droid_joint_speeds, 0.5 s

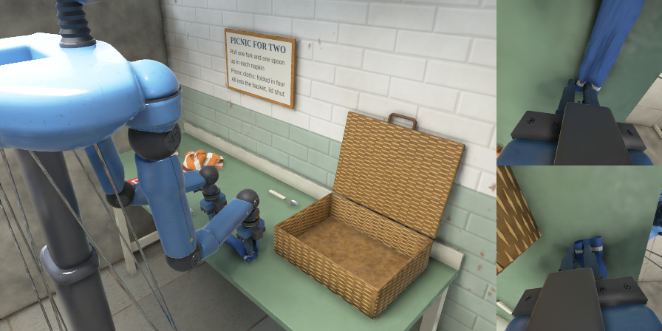R joints -16 0 96 -1 -91 106, 439 -119 848, 8 0 -100, -100 1 -8, 20. L joints -17 1 94 -2 -91 -73, 447 110 846, 8 0 -100, -100 0 -8, 20. Torso joints 775. Base. Camera -274 -946 1772, 57 67 -47, 75 -66 -3

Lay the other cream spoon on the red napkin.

[0.02, 0.04, 0.12, 0.03, -0.25, -0.02, 0.69, 0.05, 0.03, 0.13, 0.04, -0.26, -0.05, 0.67, 0.000, 0.000, 0.000, 0.000]
